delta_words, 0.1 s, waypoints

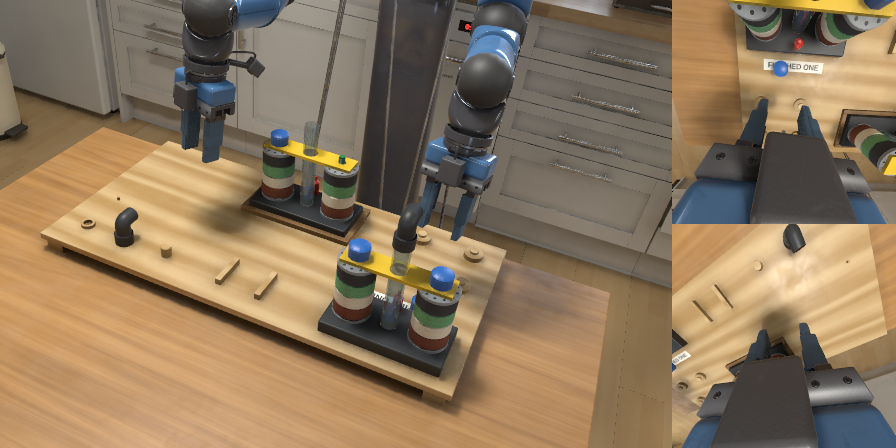R -175 559 921, -9 99 -9, -73 0 68, 43. L 210 581 785, -12 97 -20, -86 0 51, 44. Base. Camera 741, 5 60 80, 100 -8 0

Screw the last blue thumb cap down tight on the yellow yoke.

R left 44 down 16 near 25 tipnear 2 ccw 6 tipleft 2 L left 6 down 25 near 19 tipaway 4 ccw 8 tipright 2 B500500500
